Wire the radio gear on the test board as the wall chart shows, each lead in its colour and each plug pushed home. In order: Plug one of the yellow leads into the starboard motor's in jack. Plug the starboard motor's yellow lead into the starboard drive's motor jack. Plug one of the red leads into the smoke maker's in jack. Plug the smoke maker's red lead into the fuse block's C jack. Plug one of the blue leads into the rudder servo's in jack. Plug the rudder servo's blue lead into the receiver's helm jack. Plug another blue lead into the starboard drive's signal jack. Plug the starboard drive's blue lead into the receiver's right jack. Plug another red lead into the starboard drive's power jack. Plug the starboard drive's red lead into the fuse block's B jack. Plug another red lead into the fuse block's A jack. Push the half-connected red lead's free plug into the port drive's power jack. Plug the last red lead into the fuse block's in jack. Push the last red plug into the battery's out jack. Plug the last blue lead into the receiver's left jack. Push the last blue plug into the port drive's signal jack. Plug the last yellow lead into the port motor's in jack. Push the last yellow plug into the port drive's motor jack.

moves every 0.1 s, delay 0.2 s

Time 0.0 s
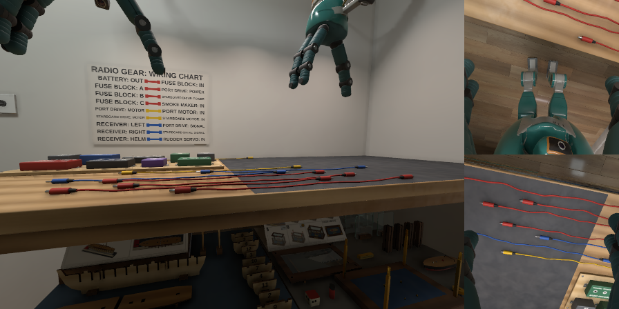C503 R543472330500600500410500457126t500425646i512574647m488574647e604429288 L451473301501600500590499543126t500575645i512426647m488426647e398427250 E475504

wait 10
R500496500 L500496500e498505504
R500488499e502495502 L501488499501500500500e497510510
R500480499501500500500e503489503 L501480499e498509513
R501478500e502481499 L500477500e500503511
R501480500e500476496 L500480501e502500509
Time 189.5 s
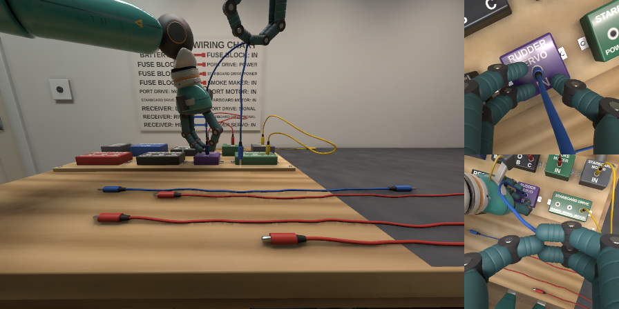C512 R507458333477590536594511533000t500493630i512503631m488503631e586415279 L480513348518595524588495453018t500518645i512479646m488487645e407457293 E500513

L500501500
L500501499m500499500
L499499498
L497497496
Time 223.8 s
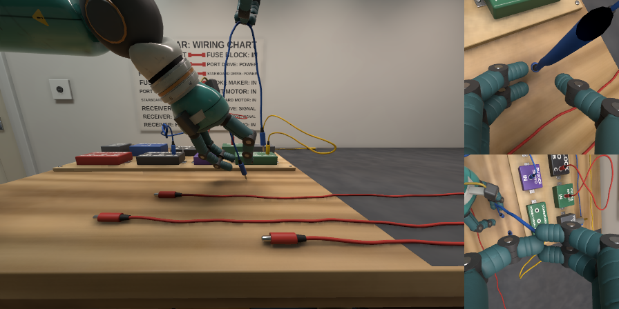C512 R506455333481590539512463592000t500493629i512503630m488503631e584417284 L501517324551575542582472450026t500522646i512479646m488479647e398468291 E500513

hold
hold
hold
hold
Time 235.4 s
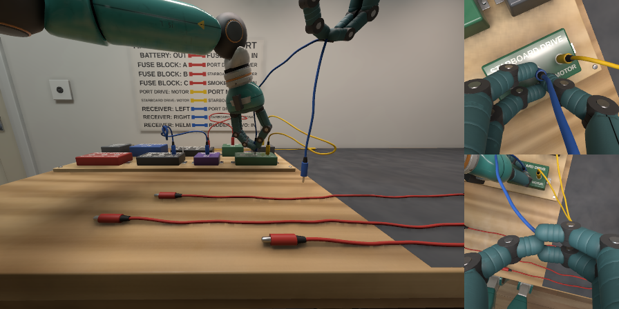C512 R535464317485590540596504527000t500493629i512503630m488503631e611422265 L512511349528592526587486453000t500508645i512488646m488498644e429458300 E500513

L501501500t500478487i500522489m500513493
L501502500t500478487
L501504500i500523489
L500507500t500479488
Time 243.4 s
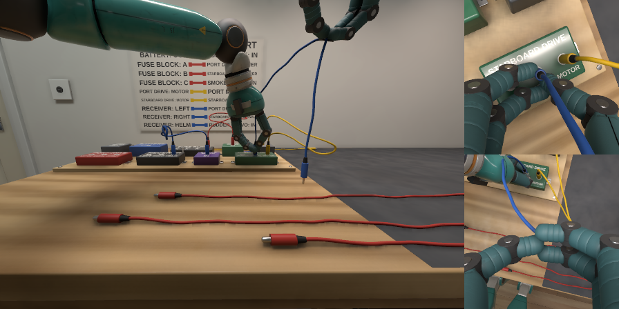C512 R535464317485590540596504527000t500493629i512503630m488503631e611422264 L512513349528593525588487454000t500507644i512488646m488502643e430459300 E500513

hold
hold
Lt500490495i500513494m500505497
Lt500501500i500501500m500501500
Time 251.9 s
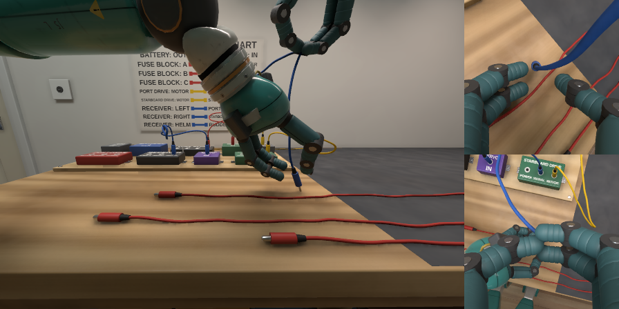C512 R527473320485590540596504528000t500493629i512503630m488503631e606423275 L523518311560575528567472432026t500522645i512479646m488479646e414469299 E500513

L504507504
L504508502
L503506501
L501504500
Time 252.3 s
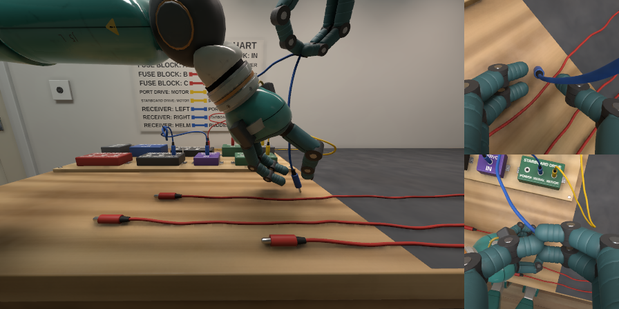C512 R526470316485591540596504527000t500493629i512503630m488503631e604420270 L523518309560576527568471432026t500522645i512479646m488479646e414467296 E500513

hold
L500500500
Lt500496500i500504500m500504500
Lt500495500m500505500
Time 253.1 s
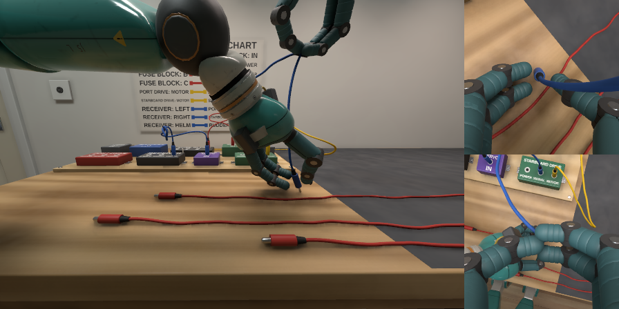C512 R526470316485590540596504527000t500493629i512503630m488503631e605420270 L523519309560575527567471432017t500517645i512483646m488483646e414468296 E500513

Lt500495500i500504500m500505500
Lt500495500i500504500m500505500
Lt500495500i500505500m500505500
Lt500501500i500500501m500505500
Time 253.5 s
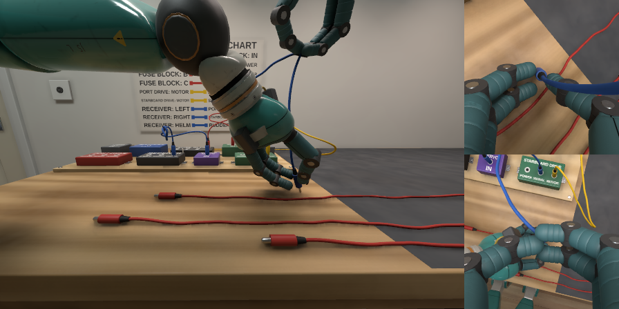C512 R526470316485590540596504527000t500493629i512503630m488503631e605420270 L523519309560575527567471432006t500511645i512487646m488489647e414468296 E500513

Lt500499500i500501500m500501500
Lt500495498i500504498m500502499
Lt500490496i500507497m500504497
Lt500489495i500509496m500506497
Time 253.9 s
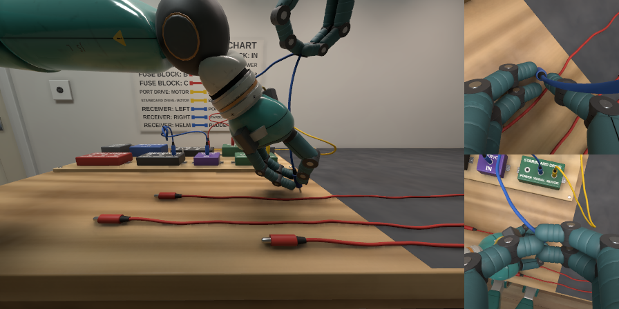C512 R526470316485590540596504527000t500493629i512503630m488503631e605420270 L523519309560575527567471432003t500511646i512487647m488493647e414468296 E500513

Li500510496
Li500511496m500504499
hold
hold
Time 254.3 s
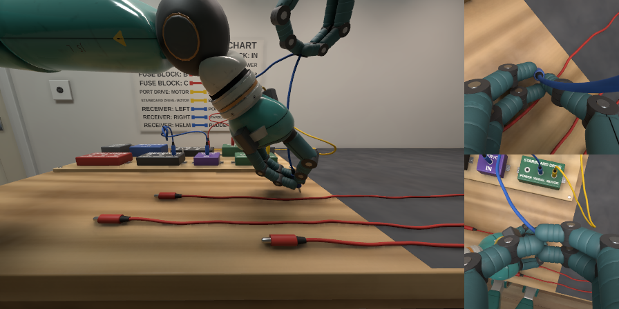C512 R526470316485590540596504527000t500493629i512503630m488503631e605420270 L523519309560575527567471432000t500507645i512487647m488498644e414468296 E500513

R502497500499499500500 L491488500
R505493499499498499500 L482475500
R504491498499498499500 L475473500499499501500
R501491499498498499500 L472476500499498503500
R499489501 L473476504499498504500e481475489
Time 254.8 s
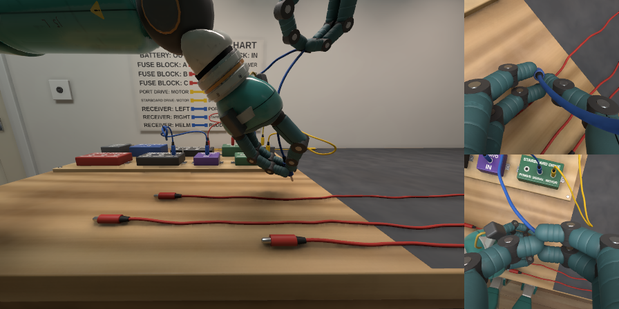C512 R527468316485591539596503529000t500493629i512503630m488503631e605420269 L518512309560575527568471433000t500507645i512487647m488498644e410465295 E500513

R498488502498498499500 L476475507499498505500e484472489
R500487504 L480472511498497505500i500512496e490476491
R500485507499498500500 L484469515499497505500e494479493
R500488507498498499500 L486470516499498505500e497480494
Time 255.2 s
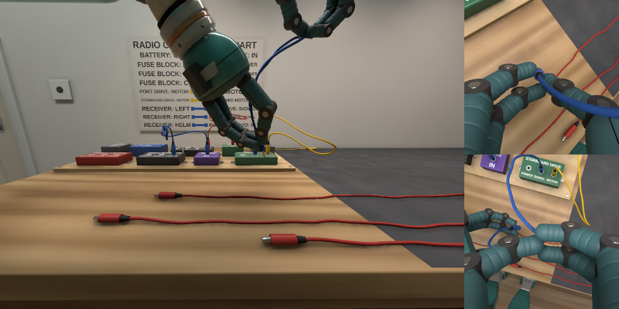C512 R526463316485592536595503532000t500493629i512503630m488503631e604419270 L507501311554579528572474435000t500507645i512487647m488498644e401454290 E500513

R497490507 L485471517499497504500
R491497506499499499500 L480478517499497504500
R484504505499498499500 L475486517499497505500
R477511504498498500500 L470492517499497505500
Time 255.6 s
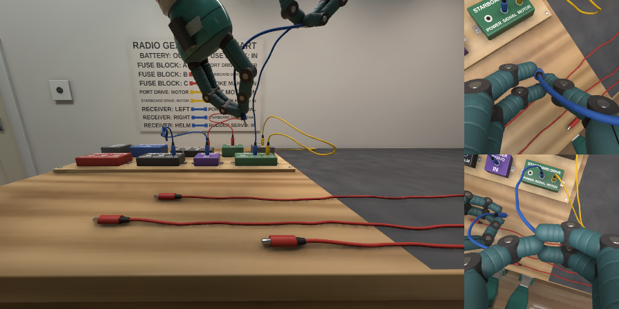C512 R526458319485593534594503533000t500493629i512503630m488503631e602418270 L501490317548583529576477439000t500507645i512487647m488498644e399445287 E500513

R473516503498498500500 L467497516499497505500
R469517504 L465500515499498504500t500494498i500511495m500501499
R467515505499498500500 L464500516499498504500t500497499i500509496m500499500
R466511508499498499500 L465500516499497505500t500496499i500506498m500498501
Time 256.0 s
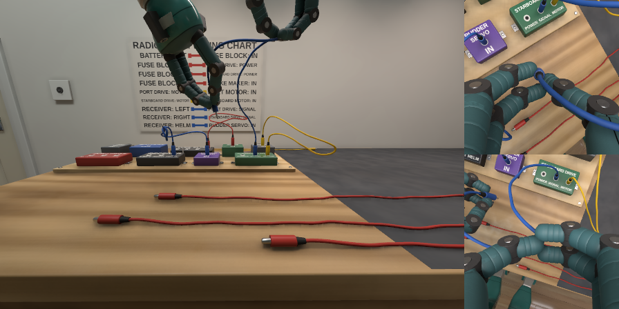C512 R515463321485594530593503537000t500493629i512503630m488503631e594418276 L486486325540587529580482443000t500507645i512487647m488498644e394443283 E500513

R465507511499498499500e465499514 L465500516499497505500
R464504513499498500500e463499512 L465500516499497505500e489497489
R464501514499498500500 L465500515499497505500
R465501514499498500500 L466499515499497505500
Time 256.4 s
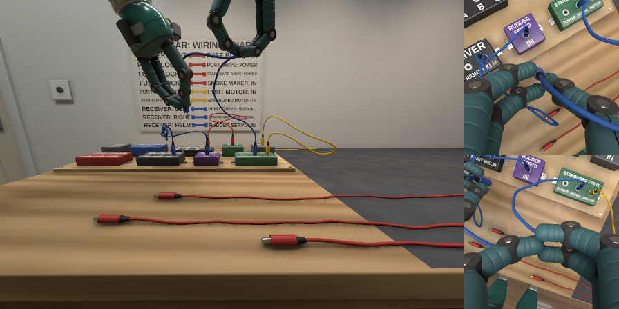C512 R500468325485595528592503539000t500493629i512503630m488503631e580418283 L469486332533590529583486446000t500508645i512487647m488496645e387444278 E500513

R467504514499498500500 L466502515499497504500
R471510513499499500500 L470508514499497504500
R475517511499499500500 L475515512499497505500
R480524508499498499500 L482524508499498505500
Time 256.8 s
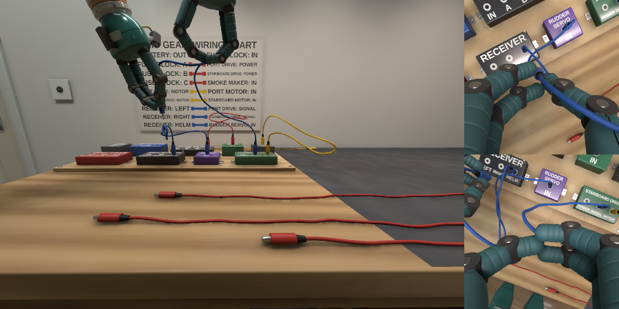C512 R485468331485596525591503542000t500493629i512503630m488503631e564419288 L454486338526592528586491450000t500508645i512487647m488496645e384443274 E500513

R485529507499498499500e484512506 L487531506499498504500
R487533506498498500500 L489535505
R489533504 L490534505
R494521502500499500500 L494521503
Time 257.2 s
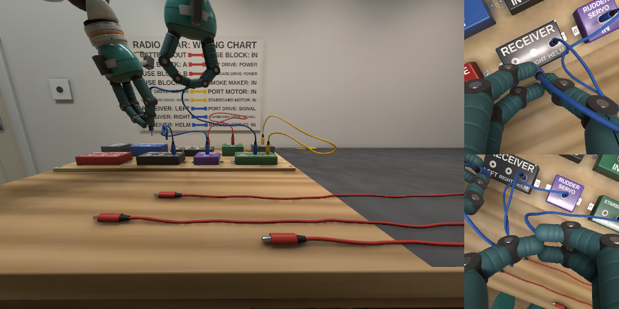C512 R477478334486596523590503543000t500493629i512503630m488503631e553425292 L447496341520594527588495453000t500508645i512487647m488496645e382447274 E500513

R498506501 L498507500
hold
hold
hold
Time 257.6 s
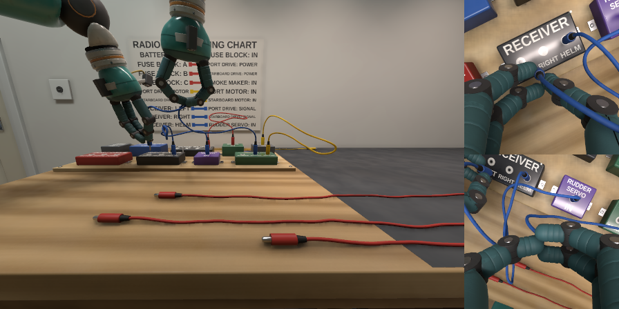C512 R474487336485596522589503545000t500493629i512503630m488503631e551430294 L444505342520594527588495453000t500508645i512487647m488496645e381450273 E500513

R500500500 L505501506
L510502511
R500500500499500500500 L510504511499500500500e511499511
L508504509
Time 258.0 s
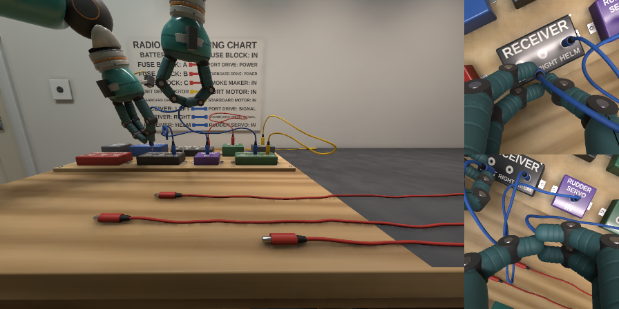C512 R474487336485596522589503545000t500493629i512503630m488503631e551430294 L445506344519594528588495453000t500508645i512487647m488496645e382451274 E500513

L505503506
L502505503
L500505501
L500505500500500499500
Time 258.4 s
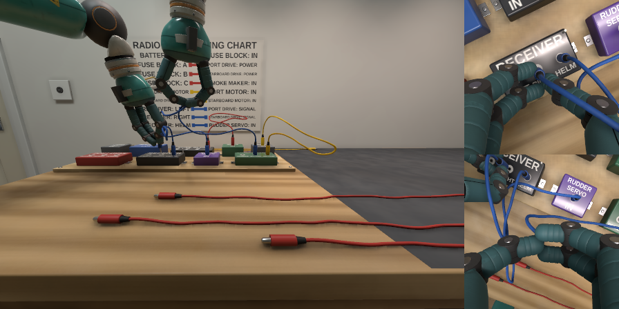C512 R474487336485597521589504545000t500493629i512503630m488503631e551430294 L448508347519594527588495453000t500508645i512487647m488496645e386451278 E500513

L501504500
L500504500
L500505500
L500505500
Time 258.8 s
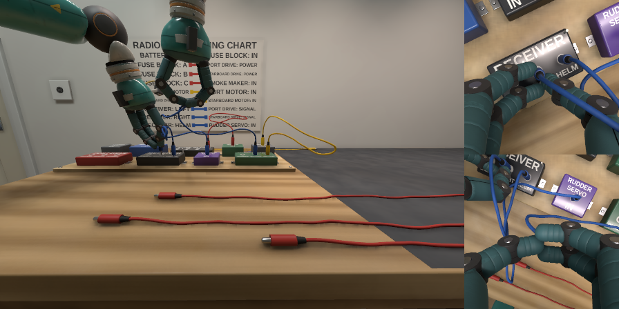C512 R474487336485597521589504545000t500493629i512503630m488503631e551430294 L448510348520594527588494453000t500508645i512487647m488496645e385452278 E500513

Lt500494497i500507497m500501499
L499504500t500493497i500508497m500502499
Lt500492497i500509497m500503499
Lt500492497i500510497m500503499
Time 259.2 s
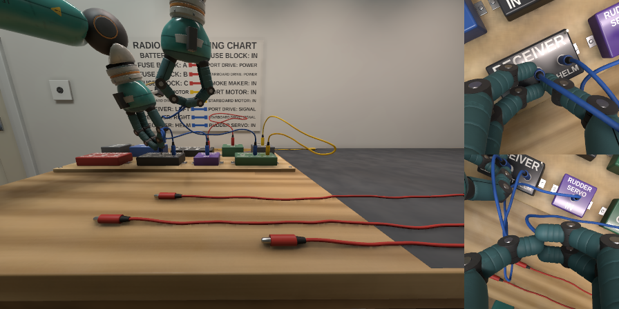C512 R474487336485597521589504545000t500493629i512503630m488503631e551430294 L448511348520594527588494453000t500507645i512487647m488496645e385453278 E500513

L500503499t500488494i500513495m500506497
L500502499t500481489i500519491m500511494
Lt500477486i500523489m500515492
L500501500t500477486
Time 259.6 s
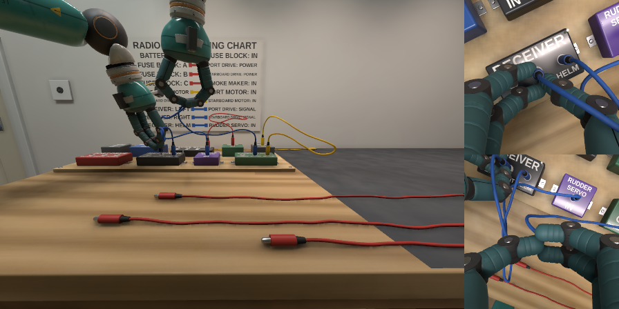C512 R474487336485597521589504545000t500493629i512503630m488503631e551430294 L448511348520594527588494453000t500506645i512487647m488497645e385453278 E500513

L501501500
L501502500
L500503500t500480488i500522490m500510494
L500506500t500478486i500523489m500512493
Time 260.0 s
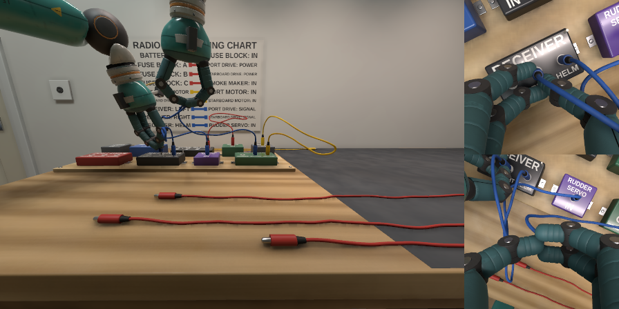C512 R474487336485597521589504545000t500493629i512503630m488503631e551430294 L449511348520594527588494453000t500505644i512487647m488501643e385453278 E500513

L500509499
L500510499
L500510500
L500510500
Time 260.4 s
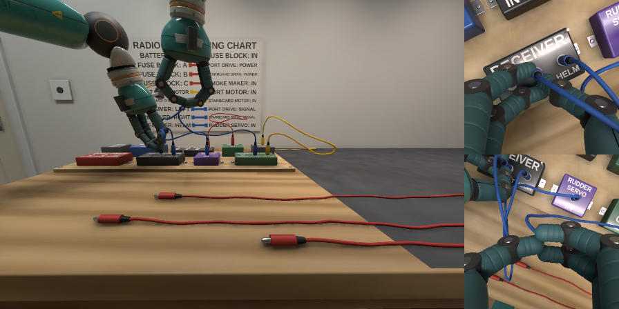C512 R474487336485597521589504545000t500493629i512503630m488503631e551430294 L449512348520594527588494453000t500505644i512487647m488500643e385453279 E500513

hold
hold
L499509498
R500500501 L499509497
L499509497
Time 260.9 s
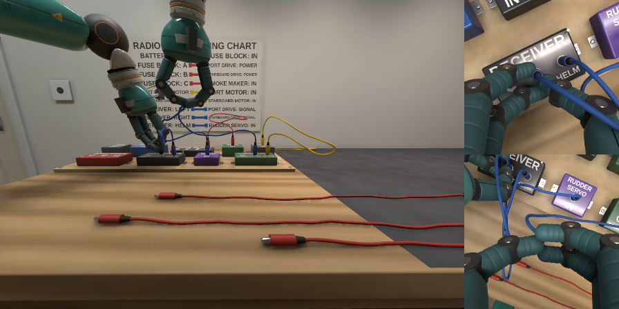C512 R474487336485597521589504545000t500493629i512503630m488503631e550430294 L449513348521594528588495453000t500504643i512486647m488500643e385454279 E500513

L499509497
L499509497
hold
L499509499
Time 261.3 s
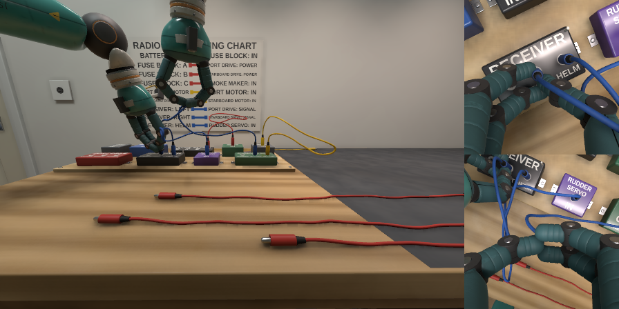C512 R474487336485597521589504545000t500493629i512503630m488503631e551430294 L449513348521594528588495453000t500504643i512486647m488500643e385454278 E500513

hold
L500509500
hold
L500506500
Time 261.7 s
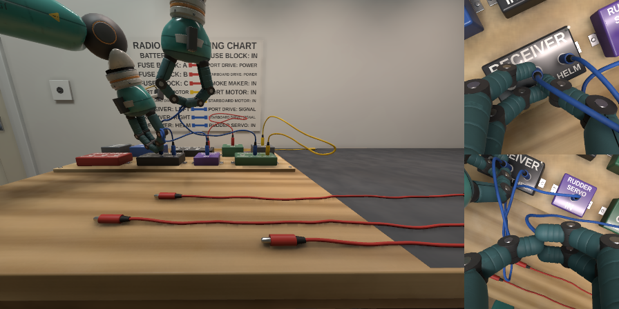C512 R474487336485597521589504545000t500493629i512503630m488503631e551430294 L449513348520594528588495453000t500504643i512486647m488500643e385454278 E500513

hold
hold
L499506499
hold
hold
L500507499
L500508499
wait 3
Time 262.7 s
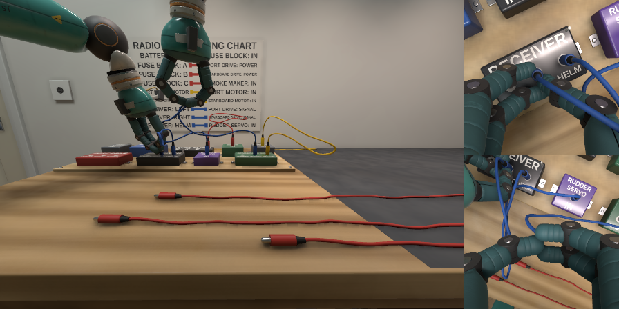C512 R474487336485597521589504545000t500493629i512503630m488503631e551430294 L449514348520594528588495453000t500504643i512486647m488500643e385454278 E500513

hold
L499505499
L499503499
L500500499
L500498499
hold
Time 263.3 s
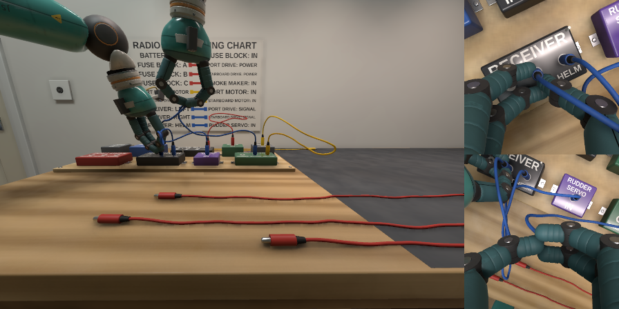C512 R474487336485597521589504545000t500493629i512503630m488503631e551430294 L449513348520594527588495453000t500504643i512486647m488500643e385454278 E500513

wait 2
Lt500482489i500521491m500509495
Lt500495496i500511495m500498499
Lt500510501i500499499m500485503
Lt500515502i500495499m500483503
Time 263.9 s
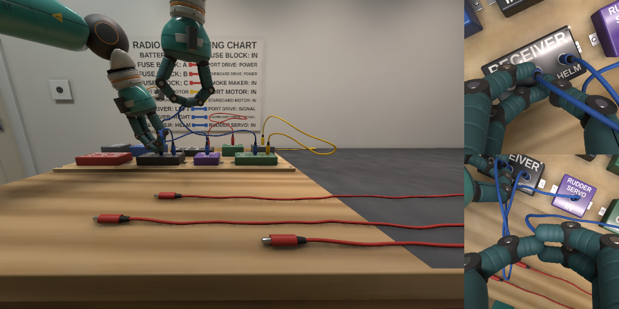C512 R474487336485597521589504545000t500493629i512503630m488503631e551430294 L449513347520594527588494453000t500504643i512486647m488500643e385454278 E500513

Lt500516502i500494500m500484503
L500500500t500510502i500495500
Lt500503500
Li500499500
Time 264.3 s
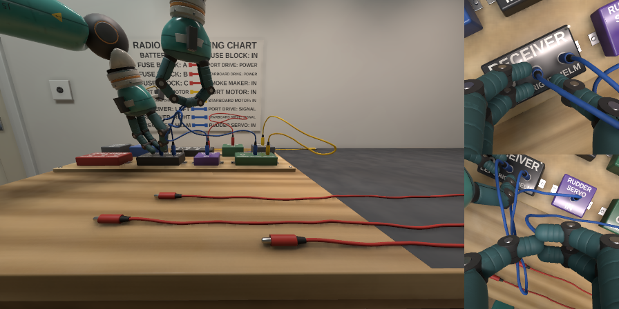C512 R474487336485597521589504545000t500493629i512503630m488503631e551430294 L449513347520594527588494453019t500519645i512482646m488484646e385454278 E500513

Li500501500
hold
L500500499
hold
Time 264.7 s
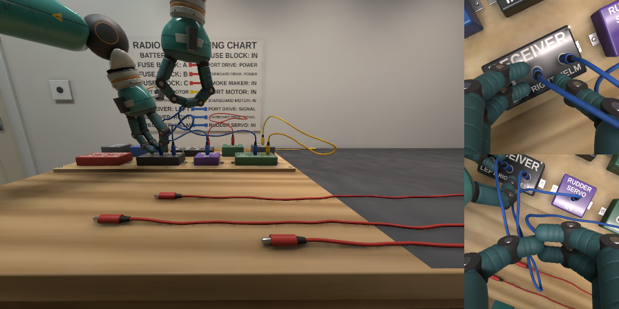C512 R474487336485597521589504545000t500493629i512503630m488503631e551430294 L449513347520594527588494453022t500520645i512480647m488481646e385454278 E500513

L498497496
L496494493
R500500496501500501500 L494490489
R499501490 L492487484
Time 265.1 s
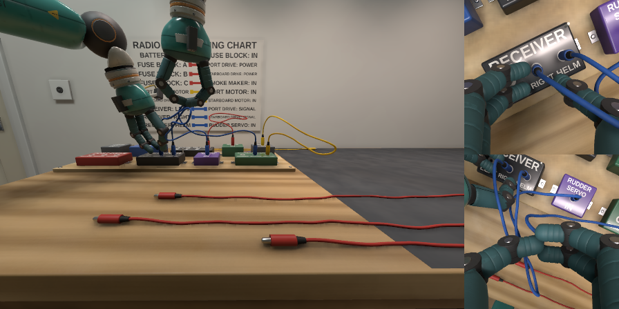C512 R474487336485597521589504545000t500493629i512503630m488503631e551430294 L448512346520594527588494453022t500520645i512481647m488481646e385454278 E500513

R498501482503499503500 L491483482
R496502474505498506500 L491481483
R494503470505498507500t500501499i500500499m500499499 L493480487
R491505470505499507500t500490501i500512501m500511501e508490495 L495480490
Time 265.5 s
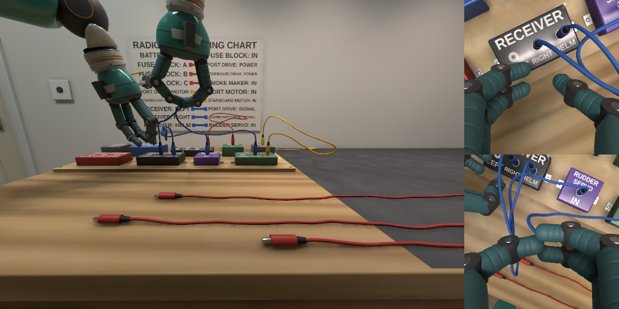C512 R473488330482595524589505546000t500493629i512503630m488503631e553429293 L445506339520594527588494453022t500520645i512481647m488481646e380451272 E500513

R491505475504499506500t500478503i500520502m500520502 L497483494
R493503482503499503500t500475502i500525502m500525502 L498488496
R496502490t500481501 L499493498
R499502496500500501500i500514500m500514500
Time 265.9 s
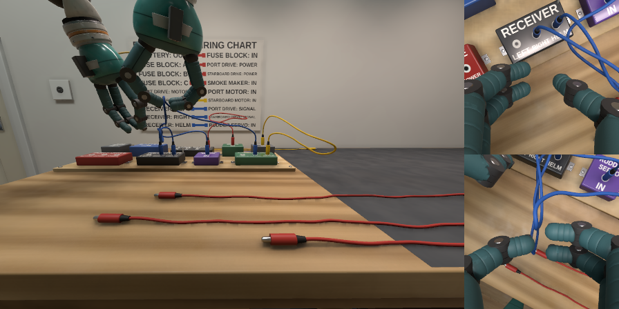C512 R470489319473591530587510548009t500485630i512511631m488511631e558425292 L443498336520594527588494453022t500520645i512481647m488481646e378447268 E500513

hold
R500500500
R500498499
R500494497
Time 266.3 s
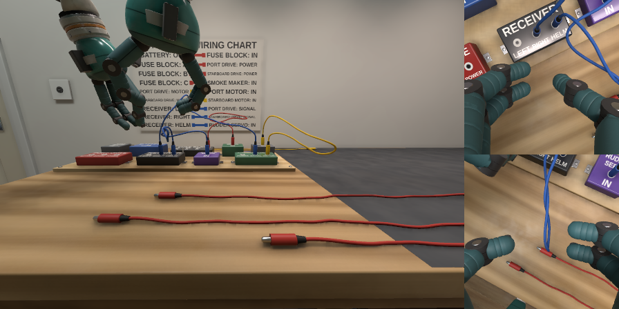C512 R469490317472591532587511548049t500466631i512532632m488532632e558424291 L443496335520594527588494453022t500520645i512481647m488481646e378446268 E500513

R500490496
R500488494
R500486494
R500484495
